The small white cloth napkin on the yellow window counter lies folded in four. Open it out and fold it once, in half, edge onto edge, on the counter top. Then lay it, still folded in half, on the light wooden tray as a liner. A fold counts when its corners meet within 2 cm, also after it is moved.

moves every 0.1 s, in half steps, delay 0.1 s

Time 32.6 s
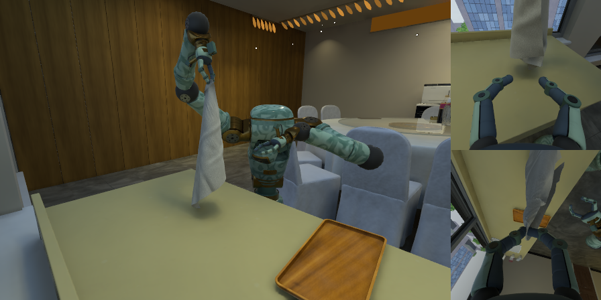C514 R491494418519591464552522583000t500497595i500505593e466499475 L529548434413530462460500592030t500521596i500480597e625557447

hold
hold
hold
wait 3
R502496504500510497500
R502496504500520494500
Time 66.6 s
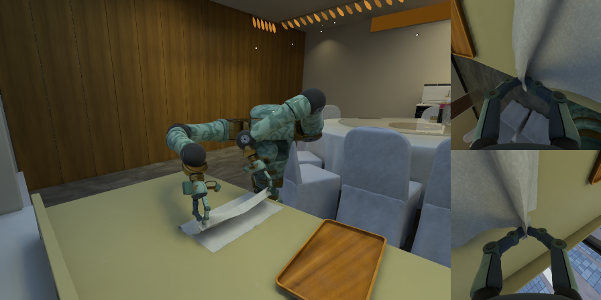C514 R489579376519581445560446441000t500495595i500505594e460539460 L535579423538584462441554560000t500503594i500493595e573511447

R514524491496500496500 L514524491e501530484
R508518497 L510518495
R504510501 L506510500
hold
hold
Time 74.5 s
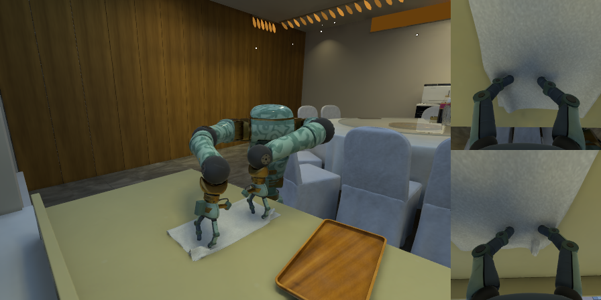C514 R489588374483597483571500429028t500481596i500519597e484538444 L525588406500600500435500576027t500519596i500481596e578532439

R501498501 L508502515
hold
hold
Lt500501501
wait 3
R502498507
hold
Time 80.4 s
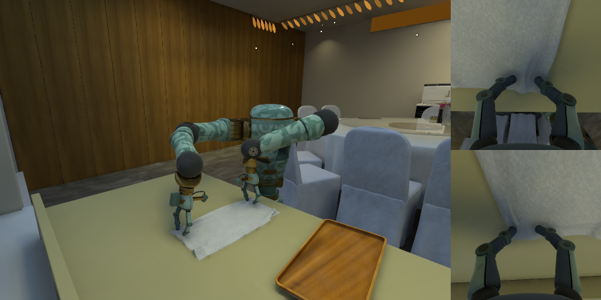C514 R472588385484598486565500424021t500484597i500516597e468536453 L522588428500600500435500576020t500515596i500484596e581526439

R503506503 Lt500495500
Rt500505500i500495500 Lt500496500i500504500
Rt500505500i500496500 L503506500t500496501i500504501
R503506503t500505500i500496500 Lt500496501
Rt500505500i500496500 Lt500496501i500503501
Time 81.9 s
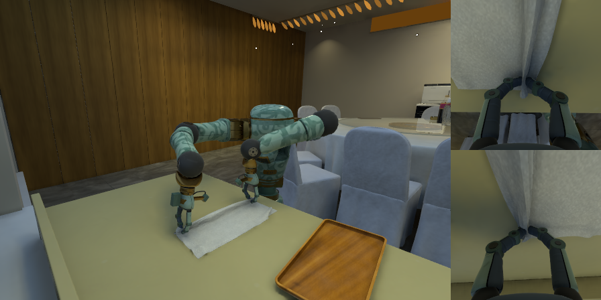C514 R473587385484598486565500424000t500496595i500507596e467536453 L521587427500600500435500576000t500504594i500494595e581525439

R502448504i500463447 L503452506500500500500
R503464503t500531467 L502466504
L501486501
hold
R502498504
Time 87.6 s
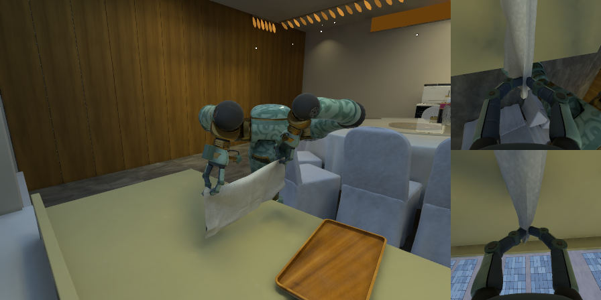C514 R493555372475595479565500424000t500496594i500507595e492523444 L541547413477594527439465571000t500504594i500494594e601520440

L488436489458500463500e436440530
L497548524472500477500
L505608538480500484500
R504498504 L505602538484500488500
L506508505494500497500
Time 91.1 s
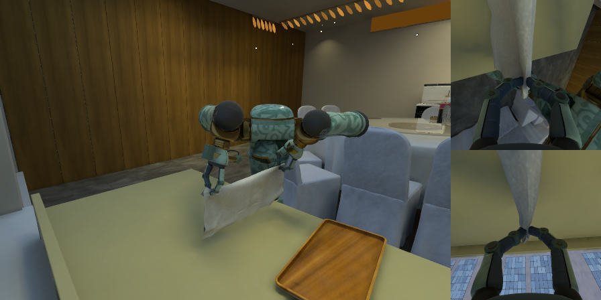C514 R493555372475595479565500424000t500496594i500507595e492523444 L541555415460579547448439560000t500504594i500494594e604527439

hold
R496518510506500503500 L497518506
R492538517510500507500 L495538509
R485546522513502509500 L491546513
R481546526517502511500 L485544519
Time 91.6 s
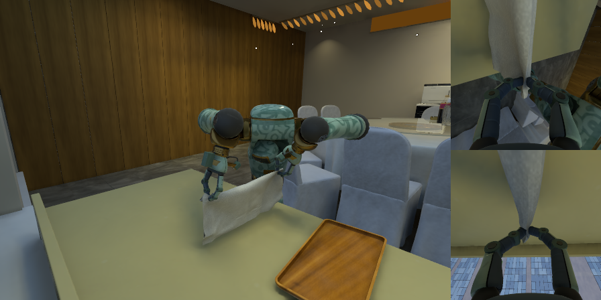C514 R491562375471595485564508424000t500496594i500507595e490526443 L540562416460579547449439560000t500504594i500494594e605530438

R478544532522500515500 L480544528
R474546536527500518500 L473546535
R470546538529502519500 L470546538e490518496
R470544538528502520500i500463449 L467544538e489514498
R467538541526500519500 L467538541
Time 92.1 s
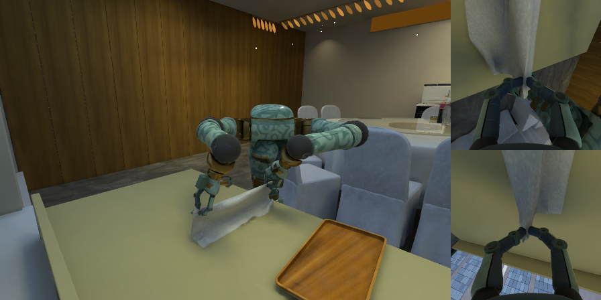C514 R484573382458591506561533428000t500496594i500507595e490531443 L533573424461579547448439560000t500504594i500494594e604534438

R466534542525500518500 L466534542
R467532541522502518500 L466532539
R472530539522502518500 L469530536
R478526532515500511500 L478526529
R485522522e492506503 L487522520
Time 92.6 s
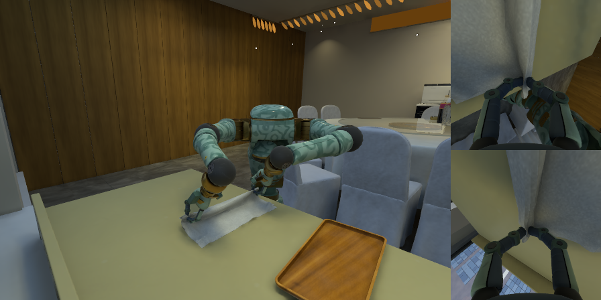C514 R475583393444579526553558438000t500496594i500506595e486537443 L524583434461579547448439560000t500504594i500494594e599539437

R493512513i500463449 L493512510
L499504504
hold
R503498503
hold
hold
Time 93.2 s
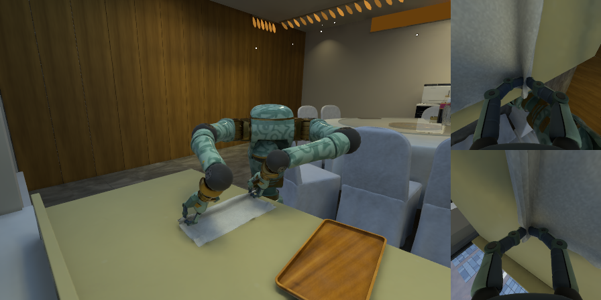C514 R474585394444579526553558438000t500496594i500506595e484536444 L523585435461579547448439560000t500504594i500494594e598540437

hold
R501496501 L503498500
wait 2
R502498504
hold
Rt500529472i500463456 Lt500472473i500535459
R502496504t500516489i500473480 L503496503t500485490i500525482
R502494504t500494500i500497498 Lt500506501i500499500
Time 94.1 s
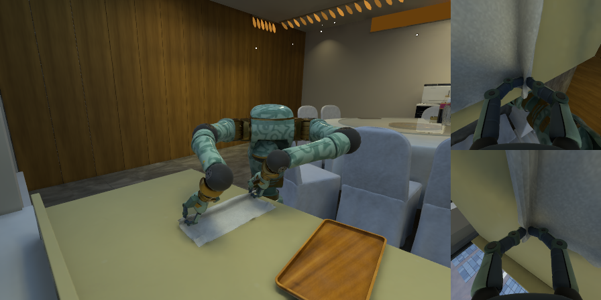C514 R474585394444579526553558438000t500496595i500506595e485536444 L523585435461579547448439560000t500504594i500494594e599540437

R502494504t500485502i500513502 L500494503t500515502i500487502
R502492504t500483502i500516502 L500492503t500517502i500483503
R502492504 L501492501t500512502i500485503
R502490504t500496500i500507500 L503490503t500504501i500494501
R502486504i500501500 L503486503
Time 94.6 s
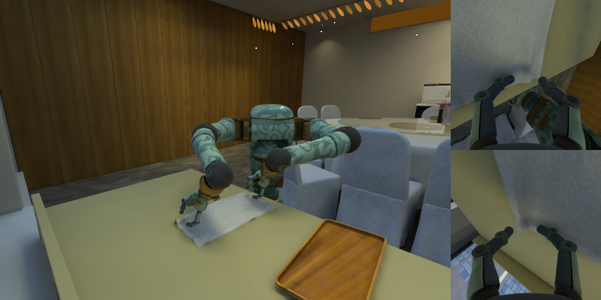C514 R474584394444579526553558438030t500479597i500519597e485536444 L523584435460579547448439560030t500521596i500480597e599539437

R502482504 L501484501t500499500
R502478504t500501500 L500480503
R502478504 L502478504
R502478504 L503478503
R502482504 L501482501
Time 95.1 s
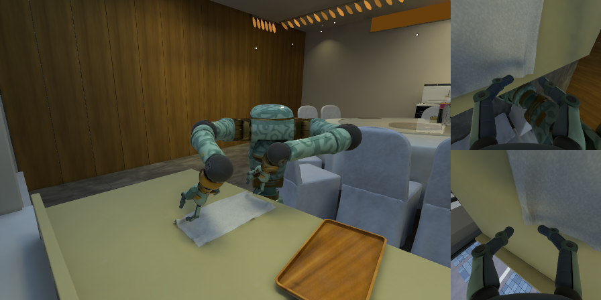C514 R474579394444579526553558438028t500480596i500519597e484534444 L523579435461579547448439560029t500520597i500480597e599537437

hold
hold
hold
R514500497484498491500 L510502493485500489500
R528504491470496483500 L518506484472498477500
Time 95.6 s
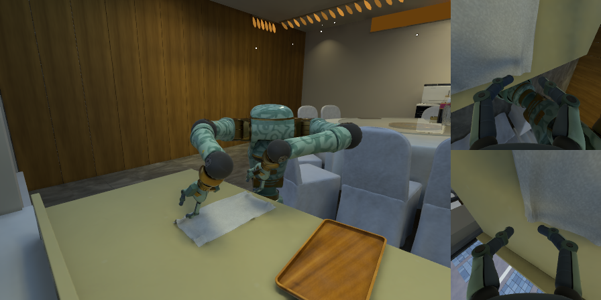C514 R475578393446581522555553436028t500480596i500519597e483532445 L524578434463582543447443562029t500520597i500480597e599534437

R532504489465496478500 L518506481468498473500
R532504486464496477500 L519506480467498471500
R533506485463496479500 L519506480468498470500
R532506486464496480500e476496514 L519506480468498470500
R532506486465496478500 L519508480467498471500
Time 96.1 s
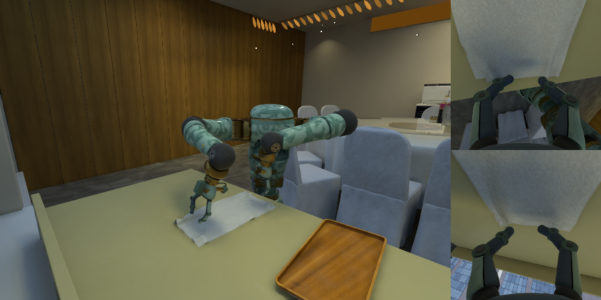C514 R484580388463592490565518426028t500480596i500519597e474530450 L529580428487598515435480573029t500520597i500480597e594523439

R531506488467496480500 L519508482469498474500
R520504494478498488500 L512504490481500485500
R508500500 L506500497
L503498500499500499500
hold
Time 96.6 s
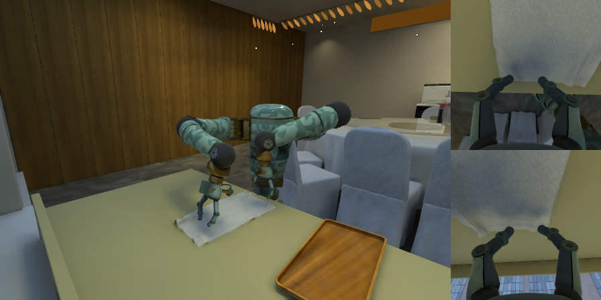C514 R488581386472593475567500426028t500480596i500519597e470531452 L531581424500600500433500574029t500520597i500480597e590519440

hold
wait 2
Re504502496 Le499498501
R501496501e504504496 L503498503e499500501
Re503510497 Le500508500
Re501514496 Le503514500
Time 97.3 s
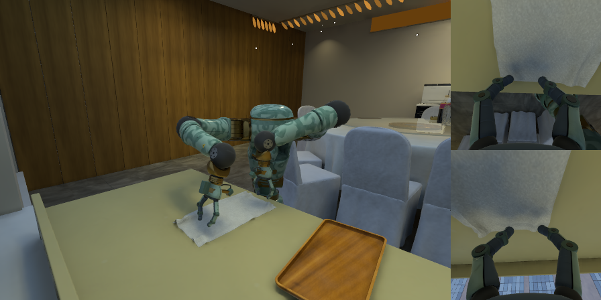C514 R488581386472593475567500426028t500480596i500519597e470531452 L531581424500600500433500574029t500520597i500480597e590519440

Re500516497 L501496501e503516500
R502494504e500518497 Le504518498
Re500522497 Le504520498
Re501524496 Le504524498
Re501526496 Le504526498
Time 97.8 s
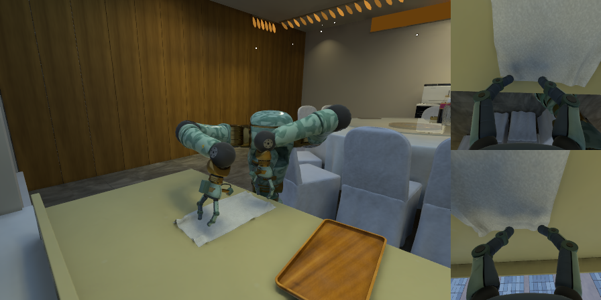C514 R488581386472593475567500426028t500480596i500519597e469535452 L531581424500600500433500574029t500520597i500480597e591523440

Re501526496 L502496504e504526498
Re501528496 Le504526498
Re503528494 L503498503e503526500
R501498501e503526494 Le501526499
Re503524494 Le501524499
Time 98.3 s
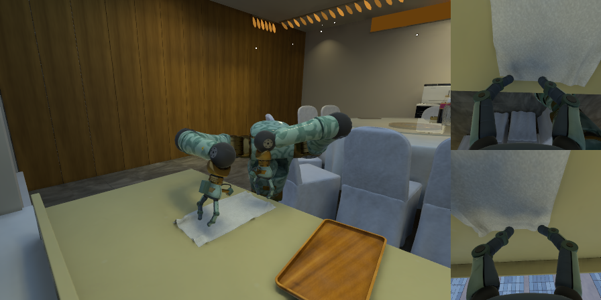C514 R488581386472593475567500426028t500480596i500519597e468543452 L531581424500600500433500574029t500520597i500480597e593530440

Re503520494 L501498501e500522497
R502500504e503518494 L501500501e500518497
Re503514494 Le499516499
R501500501
hold
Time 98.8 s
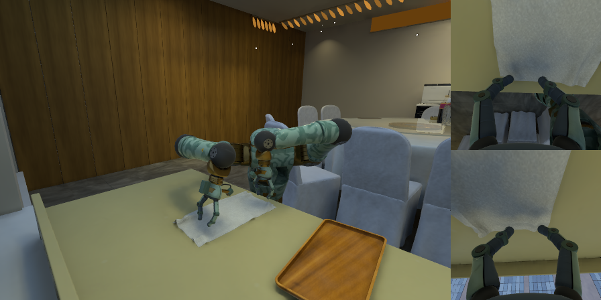C514 R488581386472593475567500426028t500480596i500519597e468547451 L531581424500600500433500574029t500520597i500480597e593533440

hold
hold
hold
hold
R503512506 L500514500
R505526510 L499526499
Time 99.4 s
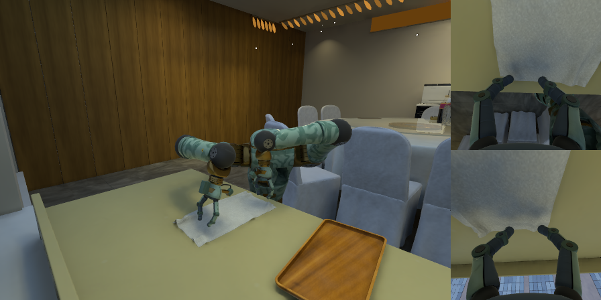C514 R488581386472593475567500426028t500480596i500519597e468547451 L531581424500600500433500574029t500520597i500480597e593534441

R502530510 L497528500
R503524508 L499524501
R503516506 L501518501
R502510504 L501510501
L501504501
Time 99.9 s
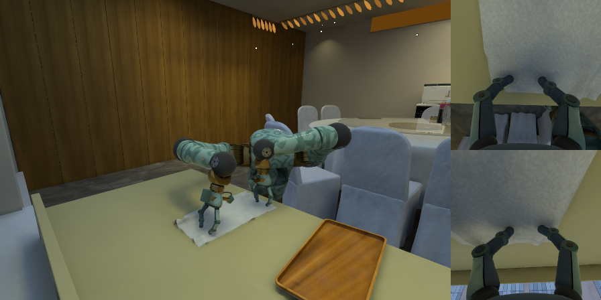C514 R488588387472593475567500426028t500480596i500519597e466550452 L531588424500600500433500574029t500520597i500480597e592537439

R501504501
hold
Lt500499500i500501501
Rt500504500i500496500 Lt500495500i500505501
R500504500503500500500 L501506501
Ri500496500 L500506500t500495500i500505500
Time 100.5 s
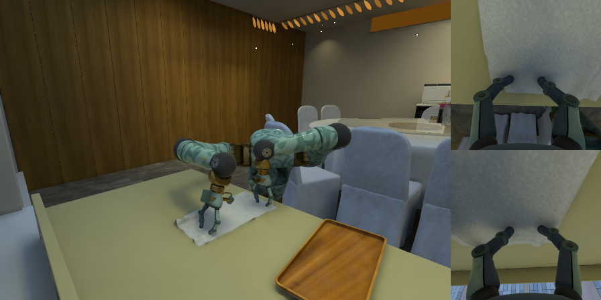C514 R488588387472593475567500426026t500481596i500518596e466550452 L531588424500600500433500574025t500518596i500482597e592537439

Rt500504500i500496500 Lt500495500i500505500
Rt500504500i500496500 Lt500495500i500504500
R500506503t500504500 Lt500495500i500504500
Rt500504500i500496500 Lt500496500
Rt500504500 Lt500496501i500503501
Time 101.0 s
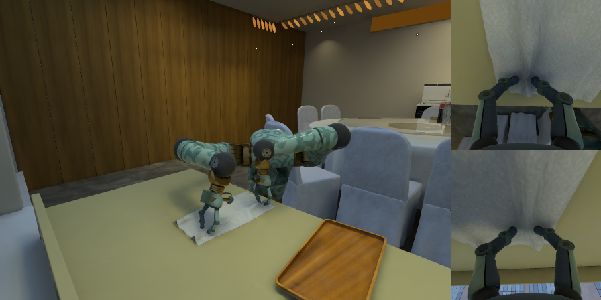C514 R488588387472593475567500426018t500485596i500514596e467550451 L530588424500600500433500574012t500511596i500488596e592537439

Rt500504500i500499501 Lt500497501i500503501
Rt500501500 L500506500t500496501i500498501
Rt500517493i500478489 Lt500495500
R504506501t500529480i500464468 Lt500495500
Rt500533469i500463451 Lt500496500
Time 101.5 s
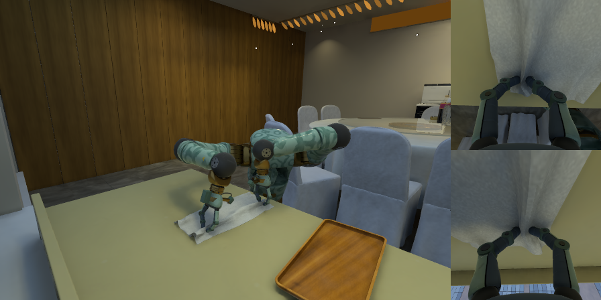C514 R488588387472593476567501426000t500493594i500504593e467550451 L530588424500600500433500574004t500504596i500489596e591537439

Rt500529473i500467456 Lt500497501
Rt500528474i500466457 Lt500497501
Lt500501500i500500501
R500498503 L503504500t500487490i500523488
R500490503 L503496500t500476476i500537467
R501478501 L503484503t500471464i500539450
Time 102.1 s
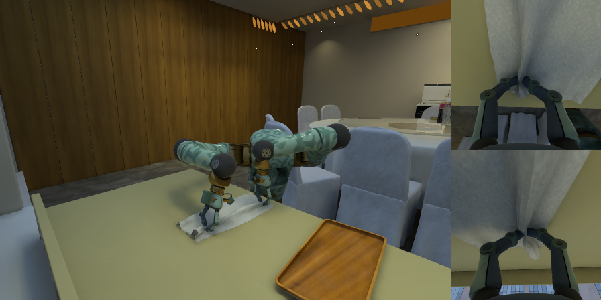C514 R489588387472593476567501426000t500494593i500504593e467550451 L530588423500600500433500574000t500500595i500489595e591537439

R503460503t500526477i500467462 L502462504t500471465i500539451
R503450503t500522484i500470472 L502450504
R502464504t500517490i500476482 L503466503t500472467i500539453
Rt500513494i500480488 L503488503
R501498501
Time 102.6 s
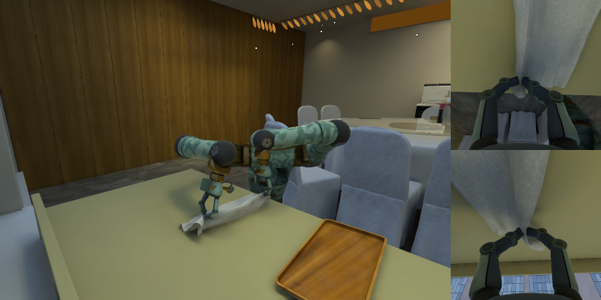C514 R489580387472593476567500426000t500494593i500504593e468547452 L530580424500600500433500574000t500500594i500489595e592534440

Rt500514493 L501498501
Rt500515492i500479486
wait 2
R507468498494498500500t500515491 L503468500500498500500
R512436493490498499500i500478485 L508436497499498499500
R524426484484498496500 L517426491497498497500
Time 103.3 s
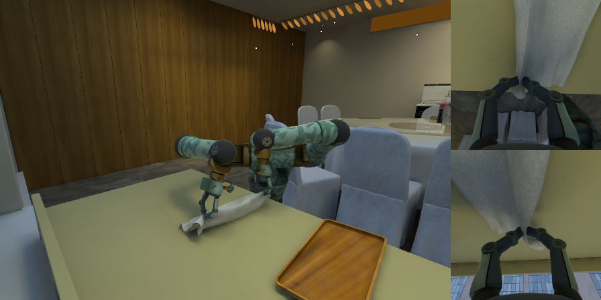C514 R489578387473593474567499426000t500494594i500504594e468546452 L530577423500600500433500574000t500500594i500489595e591533441

R535434475481498494500 L528432479496496496500
R547440462477496492500e542478484 L540440469494496495500
R557446454473496488500e546480480 L548446463493494493500e509484514
R562458451471496484500 L554458457490494490500
R563472450471496481500 L555472456490494488500
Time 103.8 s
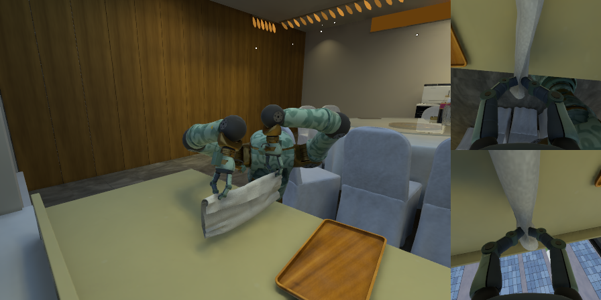C514 R501559376481587454568478430000t500494594i500504594e479539448 L540559415505600495430507571000t500499594i500489595e594527446

R565488446472496480500 L557486454490494488500
R566496444471496478500 L558494453488494489500
R563504447470496477500 L557502454487494488500
R559510451472496477500 L551508457487494485500
R551518460475496477500 L545520463487494485500
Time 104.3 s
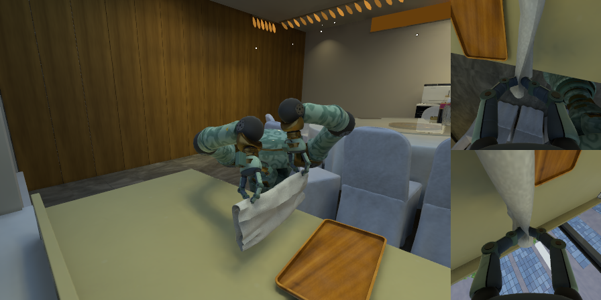C514 R518557361499573432563447443000t500494594i500504594e487544442 L555557402517597485428523565000t500499594i500489595e598527445

R543528466479496478500 L540530469485496483500
R539536470482498481500e517526485 L536534471484498482500
R537538472485500483500 L534538472482500481500
R536540473487500485500 L536540473482500481500
R536542473488500486500 L536542473482500481500e504510493
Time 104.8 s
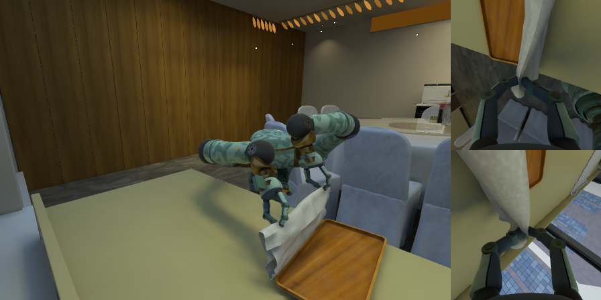C514 R529565352512560421554429454000t500494594i500504595e490549439 L565564393532591473431542559000t500499594i500489595e601530444

R536540473490500488500 L535540475484500482500t500472468
R535536475491500492500 L533536476485500483500
R533534476496500496500 L532534475488500486500
R530532476497500497500 L532532475491500489500
R526530481 L528530479493500493500
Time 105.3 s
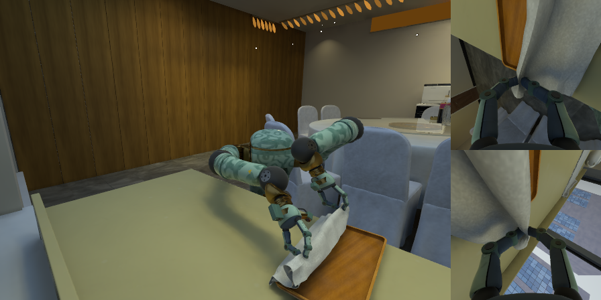C514 R539576342518552417546421460000t500494594i500504595e503559434 L575576384546579460440561552000t500499593i500489595e603533442

R521528487 L522528485494500495500
R515524492 L515524490
R508520500 L510520495
R503512503 L503512500
hold
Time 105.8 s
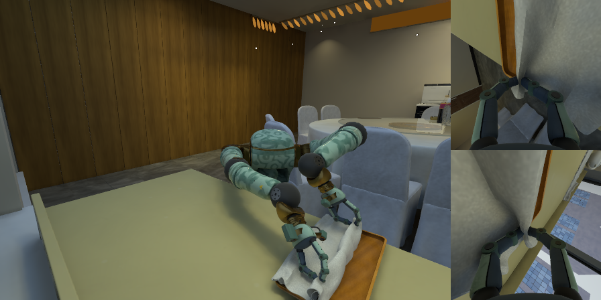C514 R544583338518552416546420461000t500494594i500504595e511563433 L580583380549576458442564550000t500499593i500489595e605536440

hold
hold
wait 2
R496498510 L499498501
hold
hold
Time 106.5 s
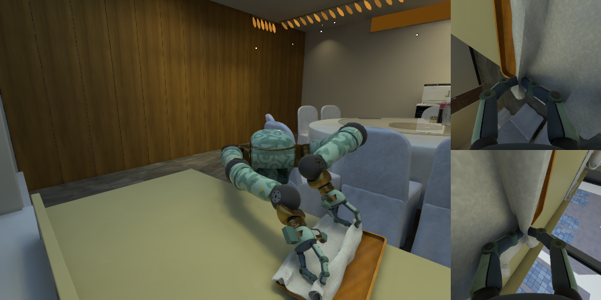C514 R543584338518552416546420461000t500494594i500504595e511564433 L579583380549576458442564550000t500499593i500489595e605536440

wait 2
Rt500514492i500480486 Lt500474472i500539457
Rt500505498i500491495 L500496503t500486488i500530479
Rt500492501i500508501 Lt500508501i500506499
R499496507t500487502i500515502 Lt500520503i500492502
Rt500486502i500518503 Lt500521503i500488502
Rt500492501i500511502
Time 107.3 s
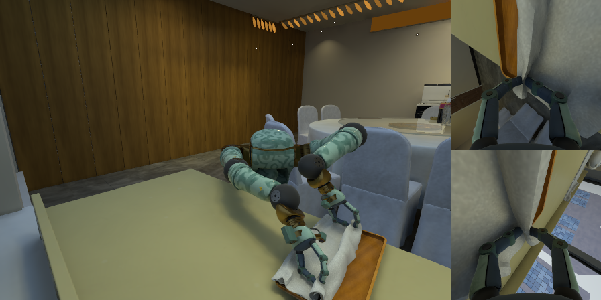C514 R543583339518552416546420461010t500488595i500509595e510563433 L579583380549576458442564550004t500507595i500492595e605536440

Lt500505500i500494500
Li500499500
Rt500496501
R500498506 L500496503t500499500
R500496506 L500494503
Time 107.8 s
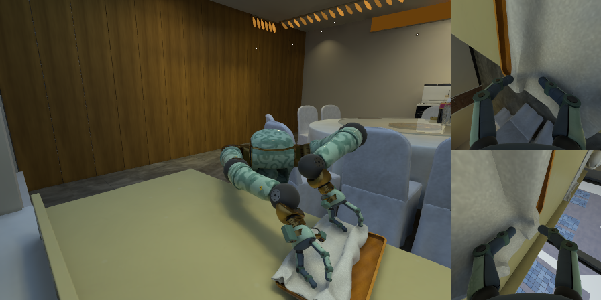C514 R543583339518552416546420461026t500483596i500519597e511563433 L579583380549576458442564550029t500520596i500481597e605536440

R499492507t500495501 L500492503
R499490507 L499490501
R497486506 L499486501
R499480507t500501500 L499480504
R498474511 L497472506
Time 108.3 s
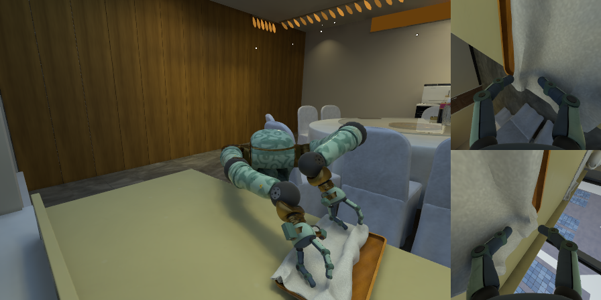C514 R543581339518552416546420460031t500478597i500519597e511562433 L579581380549576458442564550028t500520596i500481597e604536441

R498470514t500502500 L497468506
R498470511 L496468504
R499476510 L496476504
R500488508 L499488504
hold
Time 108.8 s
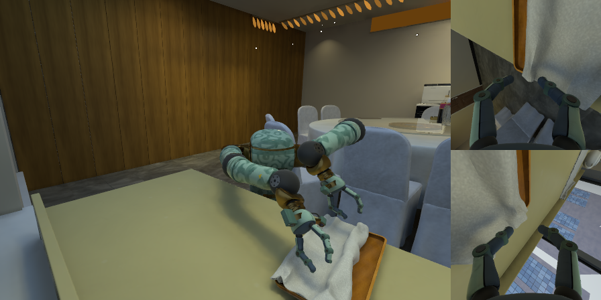C514 R543575340518552416546420461029t500480597i500519597e509559434 L578574381549576458442564550028t500520596i500481597e604533442

hold
R477476525507502504500 L500498497490484507500t500505500i500495500
R453454544516504509500 L500498492481468518500t500517500i500483500
R442450553517504511500e440456518 L497498492478462521500t500526500i500472500
R441460554517504514500 L498500493478462521500t500524500i500475500
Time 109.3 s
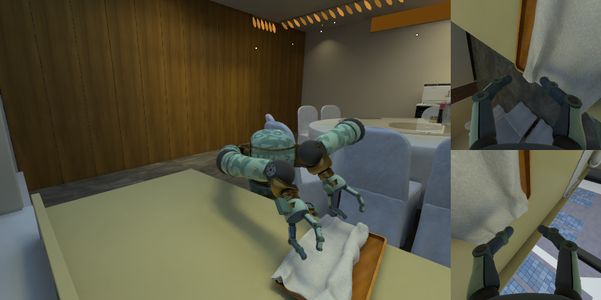C514 R537568346514558420549426454029t500480597i500519597e499552436 L578573380549577459430563534047t500530597i500472597e603534442

R437470556517504514500 L498500490477462522500i500484499
R437478559519504512500 L497500486477462522500
R434480559519504512500 L494502483478462521500
R434482559519504512500 L492504482478460521500
R435482557517506511500 L491504480477460519500
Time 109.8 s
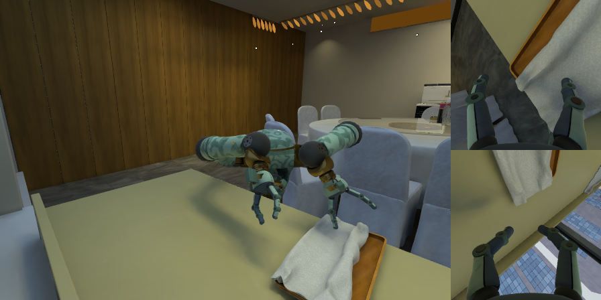C514 R521562359504571430554439442029t500480597i500519597e486546442 L577574376548578460414552498083t500549597i500451597e600536440

R435482557516506512500 L492506482475462521500
R435484557517504514500e461484530 L492504482477464522500
R441484554519504512500e468484528 L492504482478462521500
R464488535 L492504482478462521500
L494506480477462522500
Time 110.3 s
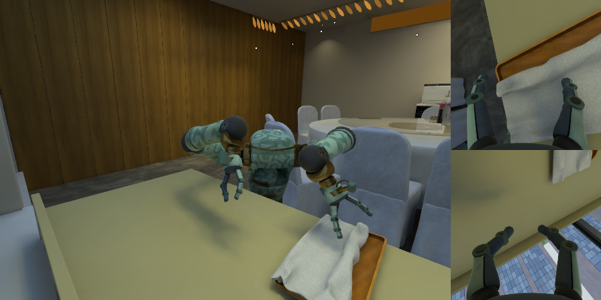C514 R503558374493581442557456431029t500480597i500519597e473542450 L575575370547579461415530457083t500549597i500451597e594540437

L494506480477462522500
L494506483479464519500
L495512487483470515500
L496518493488480510500
L499526499493490504500
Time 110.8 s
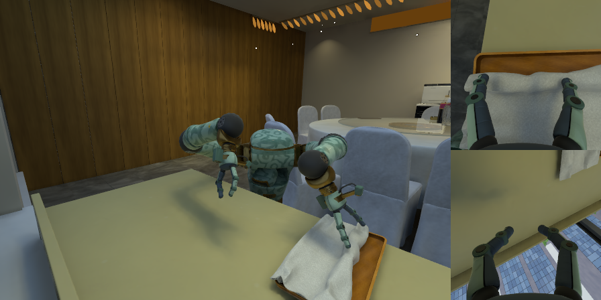C514 R502558376492582443557457430029t500480597i500519597e472542451 L572578365546580461432504427083t500549597i500451597e587545435

L503530503
L504526504
L502522504
L502516504
L503510503
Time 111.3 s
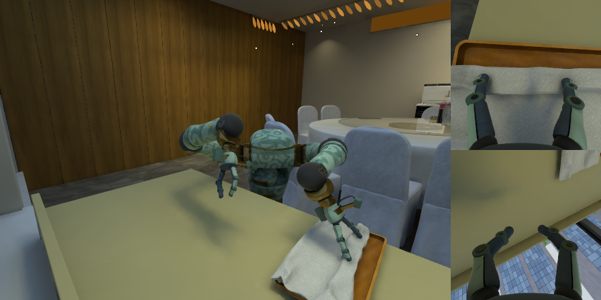C514 R502558376492582443557457430029t500480597i500519597e472542451 L572585364546580461435501424083t500549597i500451597e588548434

L503504503
hold
hold
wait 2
R503498500
hold
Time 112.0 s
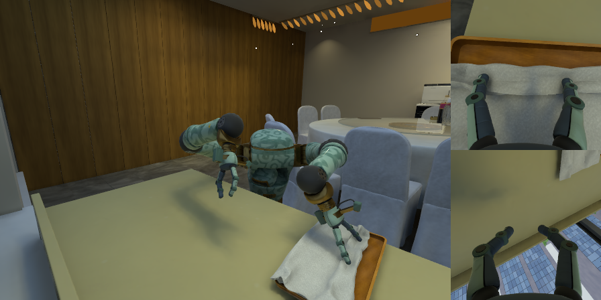C514 R502558375492582443557457430029t500480597i500519597e472542451 L572586364546580461435500424083t500550596i500451597e588549434

R503498500
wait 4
L502502504
L502504504
hold
hold
hold
L503504503
L507504501
